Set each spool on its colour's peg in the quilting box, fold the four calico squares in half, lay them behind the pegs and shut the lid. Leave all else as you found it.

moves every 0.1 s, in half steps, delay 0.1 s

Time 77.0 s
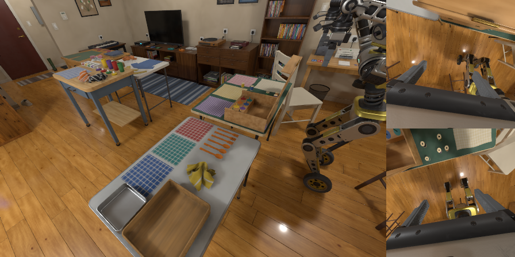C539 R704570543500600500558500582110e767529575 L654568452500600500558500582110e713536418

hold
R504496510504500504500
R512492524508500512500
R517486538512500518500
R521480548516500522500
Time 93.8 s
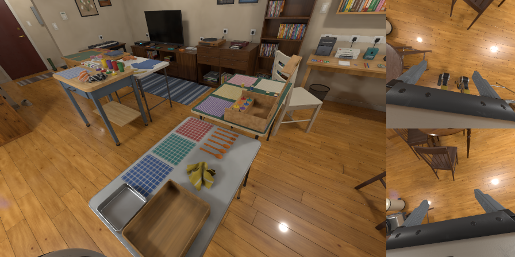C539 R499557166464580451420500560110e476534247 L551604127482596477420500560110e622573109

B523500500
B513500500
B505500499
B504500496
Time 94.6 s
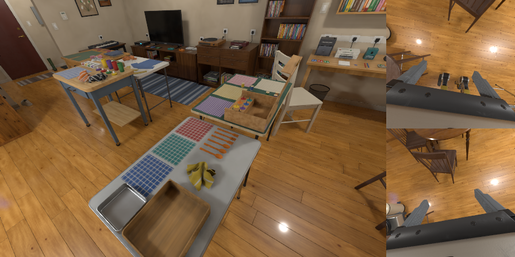C539 R489557157462579452422500562110e469534239 L540604117481595477422500562110e611573096

B531499462
B535499455
R498500500 B539498449
R498500502 L498500500 B544498444
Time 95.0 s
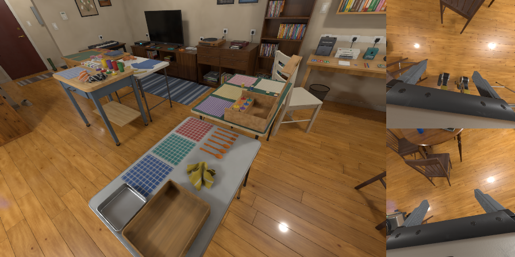C539 R475557157457579457429500570110e464534241 L521604111479595479429500571110e589573083

B548497439
B552497434
B555496429
L498500502 B558496425
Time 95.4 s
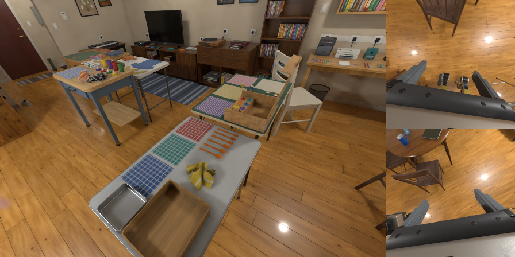C539 R453557160450579465443500582110e457534244 L490604107475595483443500582110e551573067

B560496422
R498500502 B562496420
R500500502 B564495417
B566494415
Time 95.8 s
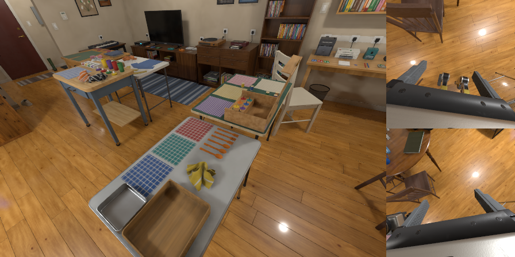C539 R426557169444579477463500593110e449535251 L450604109472596489463500593110e500573056

B567494414
B567495414
B566495414
B566495414
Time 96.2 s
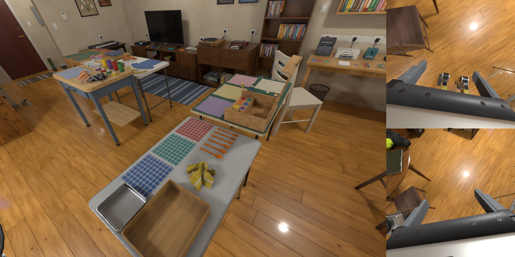C539 R399557187440580492487500599110e442535260 L407604123471596497488500599110e443573058

B565495415
B564495417
B562495420
B560496423
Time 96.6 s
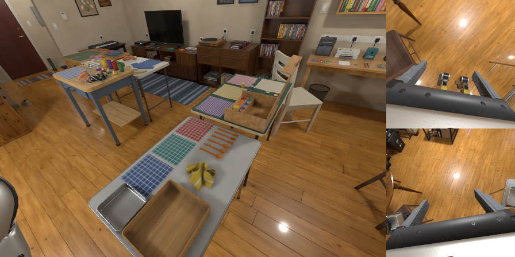C539 R378557210440580508513500599110e438535270 L370604146471596504513500599110e388573075

B557496426
B554497430
B551497435
B547498440
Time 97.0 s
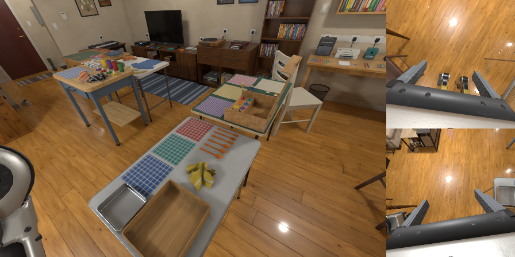C539 R365557235443580521534500594110e436535279 L342604174472596511535500594110e345573100

B543498444
B539498450
B534498456
R500500500 B529499463
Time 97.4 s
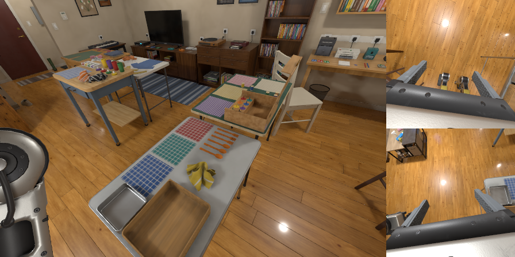C539 R359557255447580530549500587110e437535287 L326604198475596515550500587110e316573126

R500500498 B524500469
L500500496 B519500476
B513500483
B508500490
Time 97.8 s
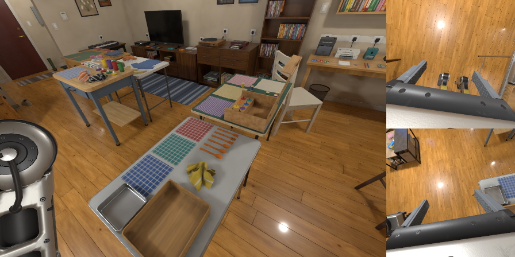C539 R356557266450580535558500582110e437534291 L319604213476596517558500582110e302573142

L502498498 B504500496
R500498498 B505500499
B511500500
B520500500
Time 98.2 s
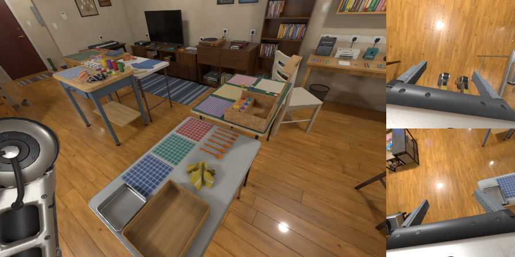C539 R356557269451579536559500581110e437534292 L317604216476595518559500580110e299573145

B528500500
B536500500
B542500500
B548500499
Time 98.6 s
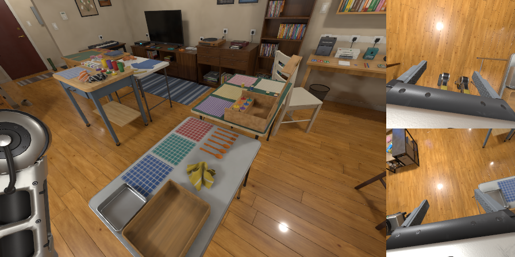C539 R347557275451579536559500581110e428534298 L309604223476595518559500580110e290573152

B553500499
B559500500
B563500500
B566500499
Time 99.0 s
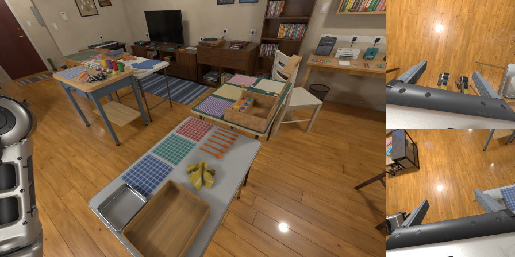C539 R329557288451579536559500581110e410534312 L291604236476595518559500580110e272573165

B569500499
B572500500
B573500500
B573500499
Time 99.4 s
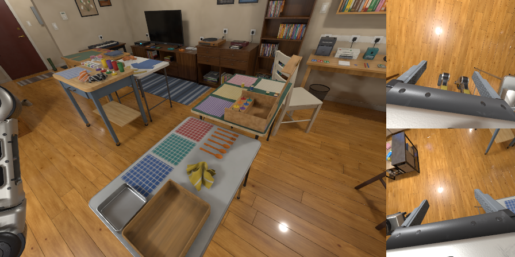C539 R306557306451579536559500581110e386534329 L267604254476595518560500580110e249573183

B573500499
B572500500
B569500500
B566500499
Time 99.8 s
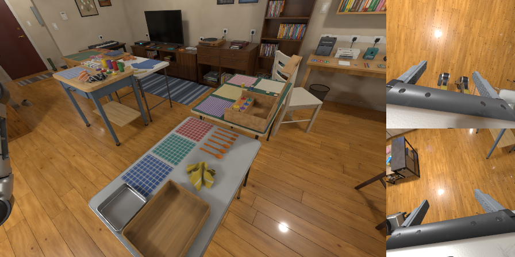C539 R280557325451580536559500580110e361534348 L242604273476596518560500580110e223573201

B563500499
B559500500
B554500500
B549500500
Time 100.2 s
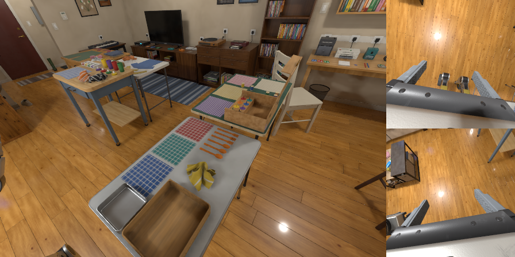C539 R259557341451580536560500580110e340534364 L220604289477596518560500580110e201573218

B542500500
B535500500
R502500498 B528500499
B521500499
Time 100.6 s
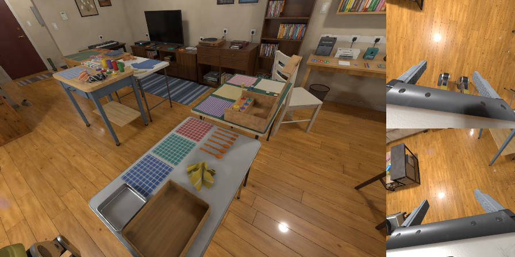C539 R244557352451580536560500580110e325534375 L205604300477596518560500580110e187573229

B514500500
hold
B504500497
B506500491
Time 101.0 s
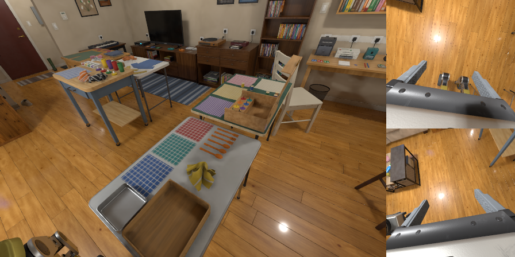C539 R238557356451580536560500580110e320534379 L200604304477596518560500580110e181573233

B512500484
B519499477
B525499470
B529499464
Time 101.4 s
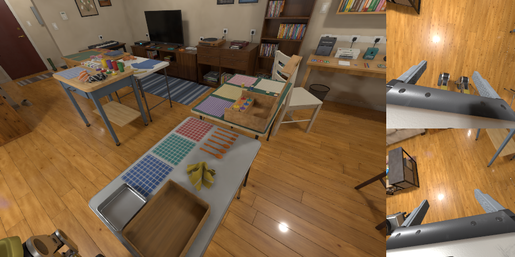C539 R239557361453579538563500578110e320534380 L198604311477595519563500577110e176573241

R500500502 L500500502 B533499457
L500500502 B538498451
B543498445
B547498440
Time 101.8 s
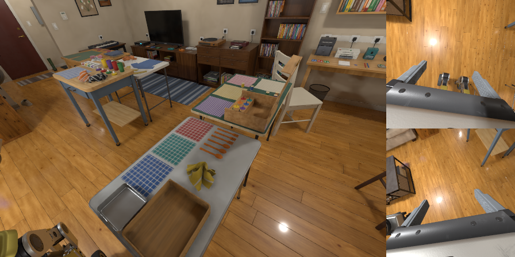C539 R239557376458579544572500569110e322534386 L192604332480595522572500569110e161573265

B551497436
B554496431
L502500502 B557496427
R502502502 B560496423
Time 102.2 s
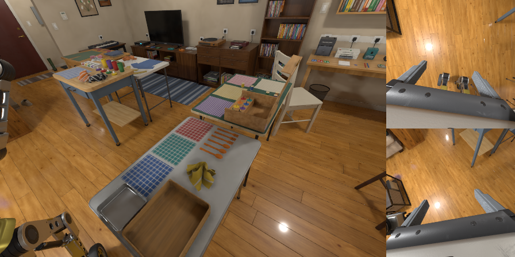C539 R242557400467579551584500554110e326534393 L187604365484595525584500554110e145573305

B562496420
B564495418
B566495416
B567495415
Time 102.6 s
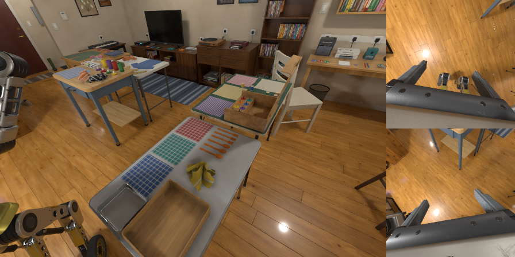C539 R253557427480579557594500533110e333535401 L192604406491596528594500533110e136573358

B567495414
B567494413
L502500500 B567494414
B566495415
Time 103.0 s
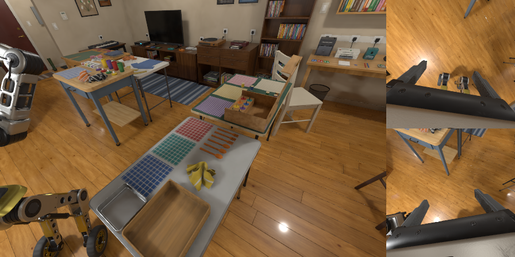C539 R271557454495580560600500508110e342535408 L207604449498596530600500508110e141573416

B565495417
B563495419
B561495421
B559496424
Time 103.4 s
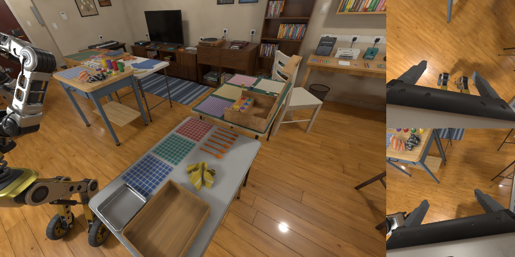C539 R295557474510580560599500484110e352535412 L231604485505596529599500483110e160573469

B556497428
B552497433
B549497438
B545498443
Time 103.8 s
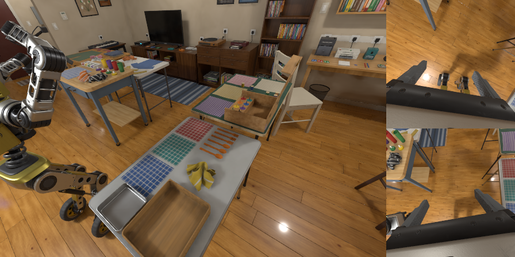C539 R319557486523580556593500463110e362535413 L259604511511596527593500462110e186573510

B541498448
L498500500 B536498454
B531499460
B526500466
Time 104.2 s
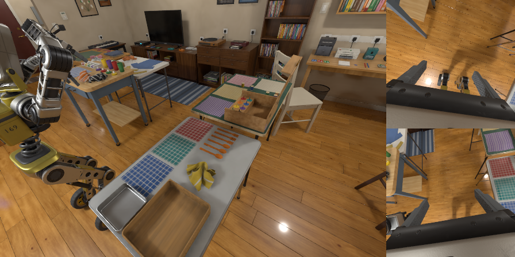C539 R338557491531580552586500449110e369535413 L283604525516596525586500448110e210573537

R498498500 B521500473
B515500480
L498498498 B510500487
R496500500 L496498498
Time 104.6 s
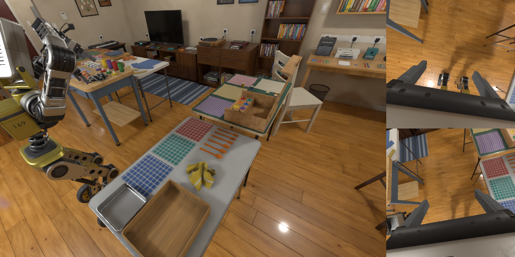C539 R349557493535580549581500442110e372535412 L296604531518596524581500441110e225573549

hold
R498500500
L500500500
R502500500
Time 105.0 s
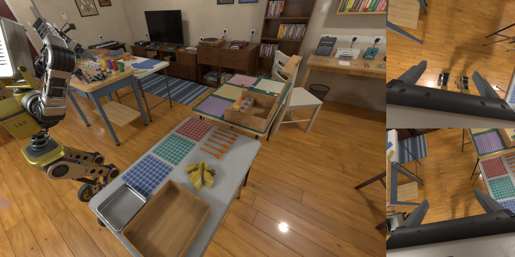C539 R349557493536579549581500441110e373534412 L297604532518595524580500440110e226573550

hold
hold
hold
B502500500
B506500500
